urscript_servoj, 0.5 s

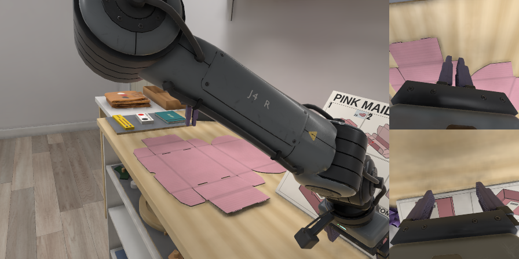R joints -16 24 11 74 -29 -24 21, 389 -463 33, 53 2 -85, -5 100 0, 90. L joints 5 15 -18 79 -61 -74 -27, 378 210 64, -3 6 -100, 97 -24 -4, 13. Torso joints 638. Base. Camera -92 -693 402, 45 83 -34, 89 -46 6
servoj([-0.2716, 0.4268, 0.1933, 1.2971, -0.4976, -0.4158, 0.3633]) # right
rq_move(12) # right
servoj([0.0921, 0.2678, -0.3061, 1.3819, -1.0701, -1.2991, -0.4786]) # left
rq_move(220) # left
set_torso([0.638])
set_base([0.000, 0.000, 0.0000])

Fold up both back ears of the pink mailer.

servoj([-0.2626, 0.4273, 0.1906, 1.2904, -0.4979, -0.4181, 0.3628]) # right
set_base([0.000, 0.000, 0.0004])
